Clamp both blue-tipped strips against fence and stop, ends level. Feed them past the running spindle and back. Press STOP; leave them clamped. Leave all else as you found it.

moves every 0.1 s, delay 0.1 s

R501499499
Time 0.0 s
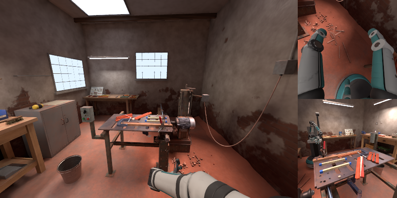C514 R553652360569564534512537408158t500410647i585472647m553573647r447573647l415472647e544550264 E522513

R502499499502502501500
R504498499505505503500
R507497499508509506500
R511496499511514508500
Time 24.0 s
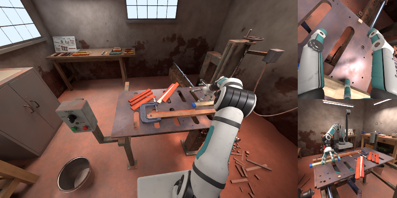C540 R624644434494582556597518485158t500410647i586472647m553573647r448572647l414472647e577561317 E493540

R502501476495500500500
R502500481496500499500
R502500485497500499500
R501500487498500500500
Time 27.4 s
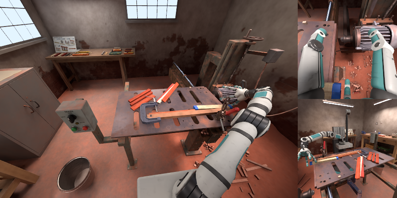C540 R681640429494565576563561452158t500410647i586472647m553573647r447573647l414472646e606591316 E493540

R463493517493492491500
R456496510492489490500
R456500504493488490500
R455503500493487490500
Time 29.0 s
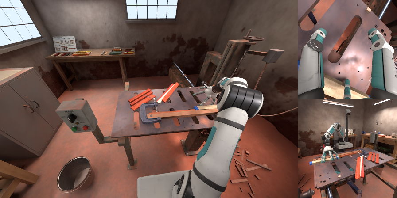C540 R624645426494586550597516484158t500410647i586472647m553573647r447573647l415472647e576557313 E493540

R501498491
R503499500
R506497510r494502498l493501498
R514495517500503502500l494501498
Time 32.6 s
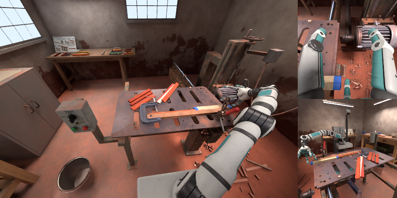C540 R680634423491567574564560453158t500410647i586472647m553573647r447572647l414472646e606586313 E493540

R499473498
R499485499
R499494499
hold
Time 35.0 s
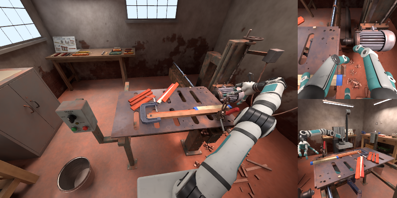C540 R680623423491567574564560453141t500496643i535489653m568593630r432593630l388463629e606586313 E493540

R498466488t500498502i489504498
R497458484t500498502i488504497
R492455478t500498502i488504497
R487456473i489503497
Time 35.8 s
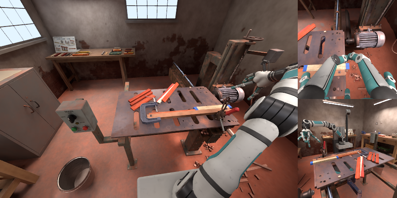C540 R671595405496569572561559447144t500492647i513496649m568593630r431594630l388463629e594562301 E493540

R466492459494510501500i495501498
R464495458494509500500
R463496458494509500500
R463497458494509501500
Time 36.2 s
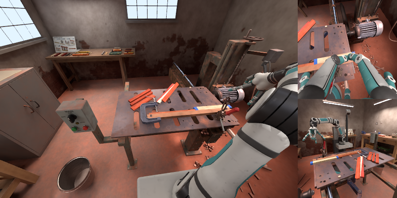C540 R656592385507575566551554433144t500493647i512497649m568593630r431594630l388463629e570541283 E493540

R463497458494509501500
R464497459494509501500
R465499461494508501500
R469505464495507501500
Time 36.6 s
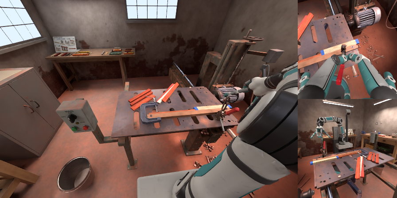C540 R642591370514579560542550424144t500493647i512497649m568593630r431594630l388463629e555536272 E493540

R475513470496506501500
R483523479497503501500
R490528489
R496529498
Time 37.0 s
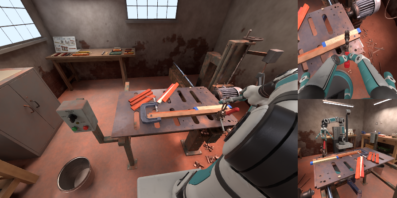C540 R633600358517582555536547419144t500493647i512497649m568593630r431594630l388463629e542535262 E493540

R500526504
R502525507
R501522503
R498520494
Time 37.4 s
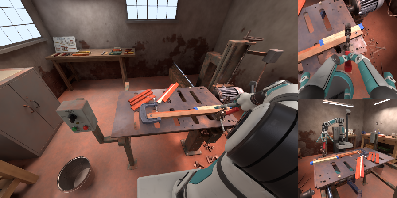C540 R633610360517582554536546419144t500493647i512497649m568593630r431594630l388463629e544535264 E493540

R496517486
R494516481
R493516479
R494517480
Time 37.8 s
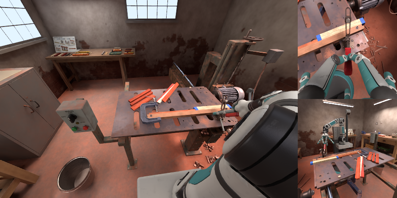C540 R630618353517582555536547419144t500492647i512496649m568593630r431594630l388463629e541535262 E493540

R495518481
R495520483
R495520486
R496519489
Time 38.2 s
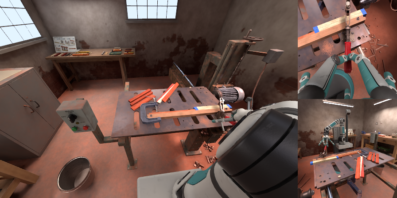C540 R628625346517582555536547419144t500492647i512496649m568593630r431594630l388463629e539535261 E493540

R497517491
R498516492
R498516494
R499515495
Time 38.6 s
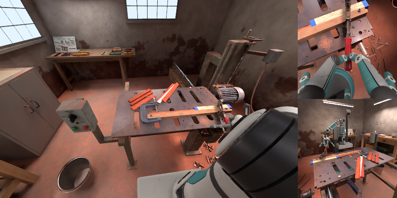C540 R627634342517582555536546419144t500492647i512496649m568593630r431594630l388463629e540535261 E493540

R499513497
R499512497
R500513497t500500499
R500515498t500503497i492503495
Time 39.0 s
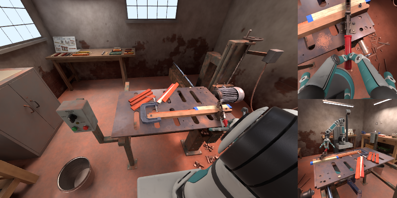C540 R627638341517582555536547419145t500490647i512495649m568593630r431594630l388463629e541535262 E493540

R499516499t500506495i489506494
R499517500t500510493i489507493
R500512500t500508496
R499508500t500500501
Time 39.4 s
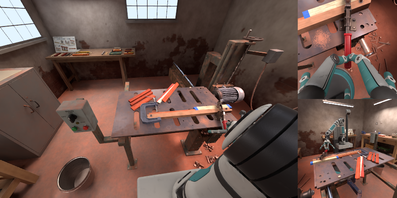C540 R627642341518581555536547419142t500495644i510497647m568593630r431594630l388463629e543535263 E493540

Rt500498503
Rt500497502
Rt500497503
Rt500494504i496502498m500501500r500500501
Rt500476509i515496505m497496505r504495505
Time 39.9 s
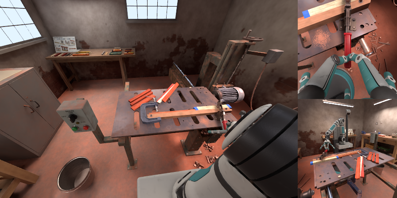C540 R627642341518581555536547419143t500494645i511497648m569593630r431594630l388463629e543535263 E493540

Rt500447510i561481505m491488511r510487512
Rt500427504i585472493m486481515r514481515l499500500
Rt500439494i583472479m487482512r513483512
Rt500462491i546484480
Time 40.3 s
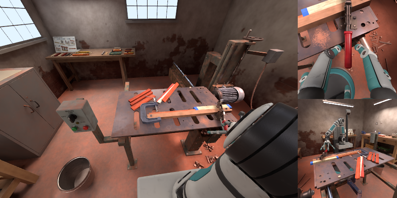C540 R626644341517582555536546419158t500436654i574477653m559581642r441581642l387463629e544535264 E493540

Rt500483494i521492486m496495503
Ri507497494
Ri507498494
R500496501500499499500
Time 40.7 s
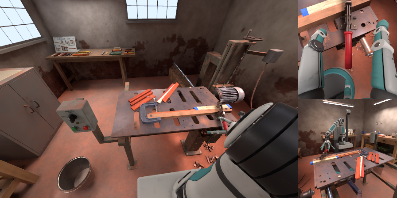C540 R626644341517582554536546419158t500410647i603466637m553573646r447573646l387463629e544535264 E493540

R498490503499497498500
R493484510498494496500i505498496
R486480519496491495500
R477480529495488493500
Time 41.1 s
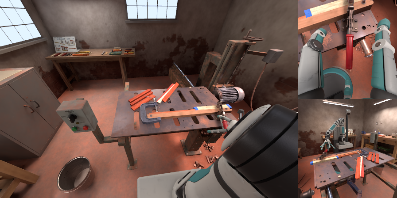C540 R624639344517583554543543421158t500410646i606466635m553573646r447573646l387463629e541535262 E493540

R469484537495485492500i504499497
R462488541496484492500i504499496
R458491541496485492500i504499496
R455493538496485492500
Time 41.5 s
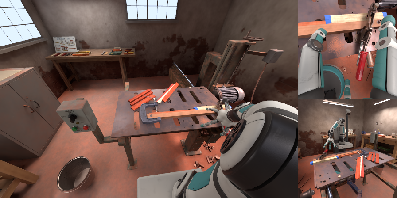C540 R613633357516584551561532428158t500410646i610464632m553573646r447573646l387463629e540535260 E493540

R452495535496484492500
R450497531497484492500
R448498528497484492500
R446499524497484492500
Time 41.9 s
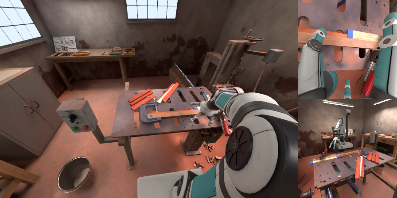C540 R589631374516586549582517445158t500410646i613464629m553573646r447573646l387463629e542535259 E493540

R444499520497483493500
R443499516498483493500
R442500512498482493500
R442501507498482492500
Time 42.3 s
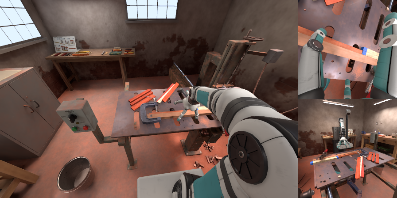C540 R565631382514586549594504466158t500410646i613464629m553573646r447573646l387463629e543535260 E493540

R442500502498482492500
R441500497498482493500
R442500493498481493500
R443501489498481492500
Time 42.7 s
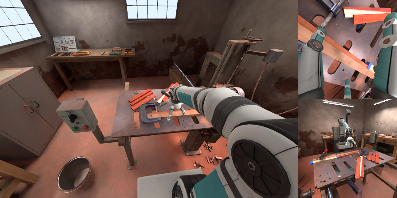C540 R542631383512586550599492489158t500410646i613464629m553573646r447573646l387463629e544535260 E493540

R443501485499481493500
R444500480500481493500
R447500476500481493500
R448500474500480493500
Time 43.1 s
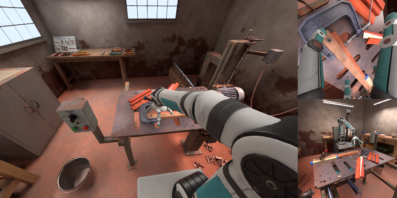C540 R514631376508585552595478520158t500410646i613464629m553573646r447573646l387463629e546535259 E493540

R450501471500480493500
R451501468500481493500
R453501465501481494500
R454501463501481494500
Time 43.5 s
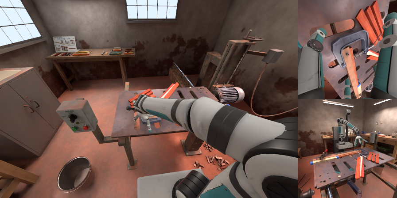C540 R492632363503584554583467546158t500410646i613464629m553573646r447573646l387463629e549535258 E493540

R456501461501481494500
R457501460502481494500
R459501459503481494500
R460501458503481495500
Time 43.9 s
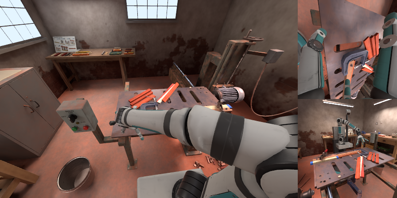C540 R475632349496582557566459563158t500410646i613464629m553573646r447573646l387463629e550535259 E493540

R460501457503481495500
R460501457503482495500
R459501458504482495500
R459501459505482496500
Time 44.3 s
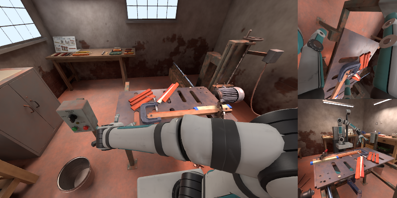C540 R454632328486579560539449576158t500410646i613464629m553573646r447573646l387463629e547535263 E493540

R458501460505482497500
R457501461505482497500
R454500464506483497500
R452500469507484498500
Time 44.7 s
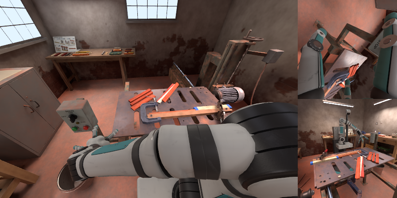C540 R435633311474575561515440579158t500410646i613464629m553573646r447573646l387463629e537535264 E493540

R449500474508485499500
R447499480508486500500
R445499487508488500500
R448499495508490500500
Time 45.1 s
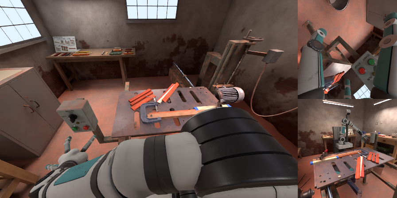C540 R412632301463568563498431572158t500410646i613464629m553573646r447573646l387463629e520538263 E493540

R454500502507492501500
R464499507505494501500
R475500509504496501500
R486500508503498501500
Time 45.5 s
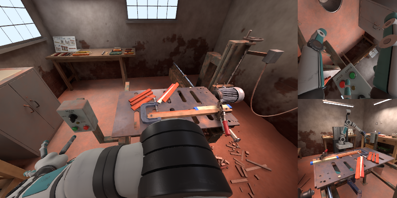C540 R395632301457562565491425566158t500410646i613464629m553573646r447573646l387463629e510542263 E493540

R495500504
hold
R501499501
R501499501
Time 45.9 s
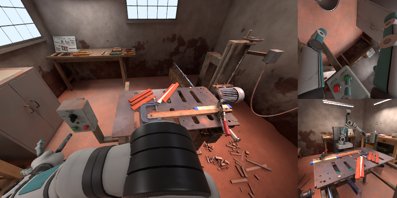C540 R390633303455560566490423563158t500410646i613464629m553573646r447573646l387463629e507543263 E493540

hold
hold
R502499501
R503499502
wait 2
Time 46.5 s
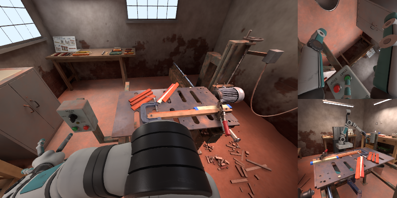C540 R391633303455560566490423563158t500410646i613464629m553573646r447573646l387463629e507543263 E493540

R501501505
R501502510
R502502512
R501501511
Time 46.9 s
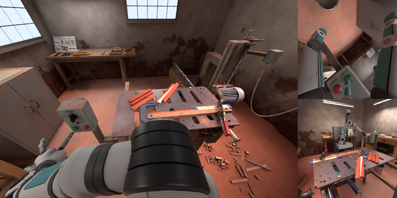C540 R391633307455560566490423563158t500410646i613464629m553573646r447573646l387463629e507543264 E493540

R501500509
R501499508
R500499507
R500499507
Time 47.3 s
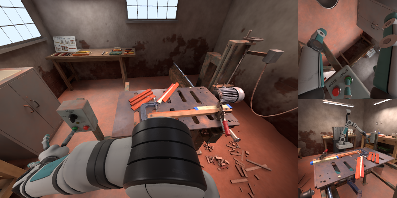C540 R391633310455560566490423563158t500410646i613464629m553573646r448572646l387463629e507543265 E493540

R500500505
R500500502r499501500
R501500496r499502500
R502500489r499502500
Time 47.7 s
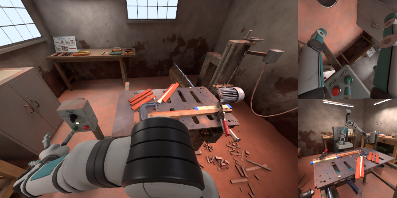C540 R391633310456560567491423563158t500410646i613464629m553573646r448572647l387463629e507543265 E493540

R502500486
R502499486
R502499491
hold
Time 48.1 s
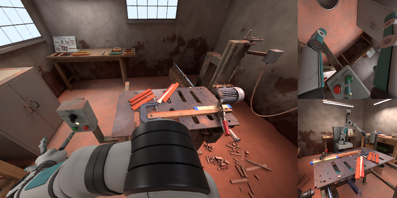C540 R391634305455560566490423563158t500410646i613464629m553573646r447573647l387463629e507543264 E493540

hold
hold
hold
hold
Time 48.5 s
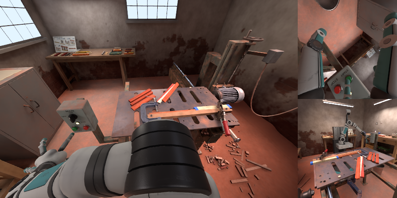C540 R392634304455560566490423563158t500410646i613464629m553573646r447573647l387463629e507543263 E493540

hold
hold
hold
hold
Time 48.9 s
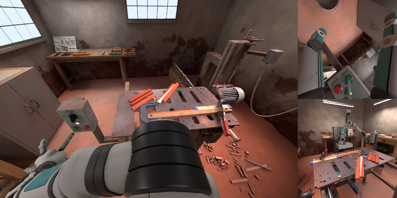C540 R392634305455560566490423563158t500410646i613464629m553573646r447573647l387463629e507543263 E493540

R507499495498501501500t500502500m499499500r501499500
R515498489497502501500t500505500m497496500r503496500
R527497488495504501500t500508500m495493500r505493500
R538497491493505500500t500510500m494492500r506492500
